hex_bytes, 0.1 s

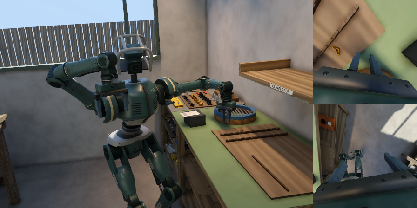R -197 308 980, 0 100 0, -80 0 -60, 110. L 391 557 1450, 0 100 0, -65 0 76, 28. Base. Camera 623, -2 28 96, 100 7 0

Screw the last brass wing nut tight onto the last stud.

80080080080080080000080C72682680080868FBED800800800
